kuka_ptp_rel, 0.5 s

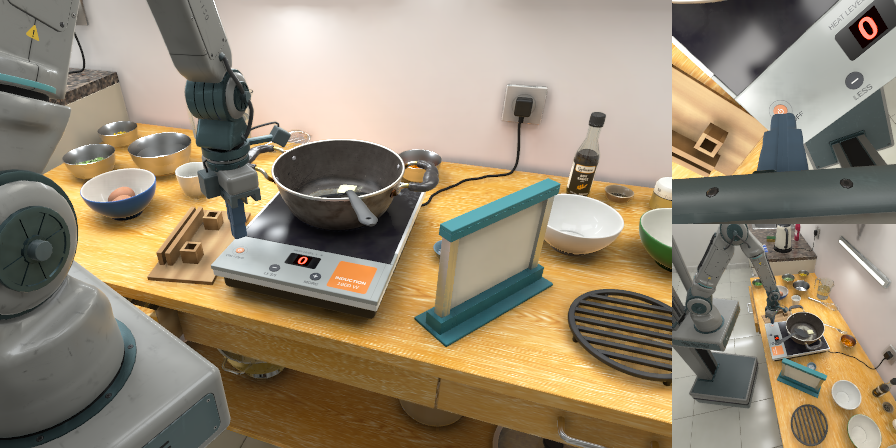R joints -20 29 0 131 -1 20 39, 406 128 109, -1 -1 -100, -31 -95 1, 0. Torso joints 548. Base. Camera -6 -428 552, 64 54 -55, 63 -77 -3

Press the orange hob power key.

PTP_REL {A1 -0.17, A2 2.47, A3 -0.09, A4 -0.07, A5 0.04, A6 -2.39, A7 0.06}
